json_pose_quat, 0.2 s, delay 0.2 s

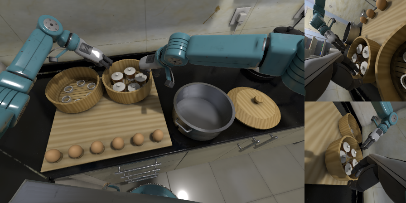R 580 59 132, 41 -10 -90, 25 97 1, 22, tips 15 28 124, 21 65 125, 4 65 125. L 617 285 126, 43 -9 -90, 18 98 -1, 22, tips 15 -28 124, 21 -65 125, 4 -65 125. Base. Head 6 54. Camera 148 8 534, 58 6 -81, 11 -99 0
{"right": {"position": [0.580, 0.059, 0.132], "rotation": [0.217, 0.125, 0.968, -0.024], "gripper": 0.022, "thumb": [0.015, 0.028, 0.124], "index": [0.021, 0.065, 0.125], "middle": [0.004, 0.065, 0.125]}, "left": {"position": [0.617, 0.285, 0.126], "rotation": [0.223, 0.085, 0.971, -0.025], "gripper": 0.022, "thumb": [0.015, -0.028, 0.124], "index": [0.021, -0.065, 0.125], "middle": [0.004, -0.065, 0.125]}, "base": [0.000, 0.000, 0.000], "head": [0.112, 0.948]}

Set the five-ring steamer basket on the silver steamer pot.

{"right": {"position": [0.577, 0.068, 0.122], "rotation": [0.224, 0.089, 0.970, -0.020], "thumb": [0.015, 0.029, 0.124]}, "left": {"position": [0.617, 0.285, 0.123], "rotation": [0.224, 0.084, 0.971, -0.024], "middle": [0.004, -0.066, 0.125]}}
